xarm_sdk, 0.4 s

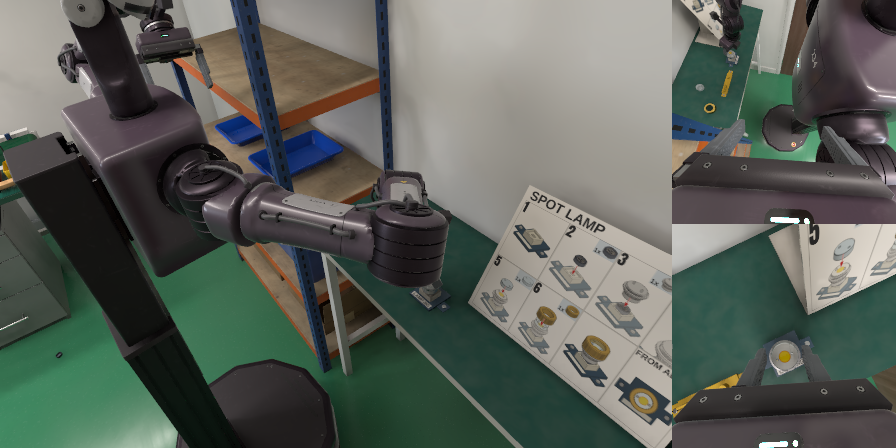R 456 -321 875, 36 -17 -92, -43 -90 0, 50. L 199 178 1283, -13 -59 -80, -99 5 12, 110. Base. Camera -88 -788 1621, 43 65 -63, 78 -62 -11
right.set_servo_cartesian([456.1, -320.6, 875.5, -179.8, -23.5, -25.9])
right.set_gripper_position(386)
left.set_servo_cartesian([198.9, 178.0, 1282.5, 171.7, -36.3, -88.2])
left.set_gripper_position(850)
base.move(0.0, 0.0, 0.0)

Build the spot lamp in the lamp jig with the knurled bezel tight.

right.set_servo_cartesian([485.8, -269.0, 898.2, -179.9, -23.8, -16.0])
right.set_gripper_position(424)
left.set_servo_cartesian([198.2, 177.7, 1282.6, 171.7, -36.4, -88.2])
base.move(0.1, 0.1, 0.0)
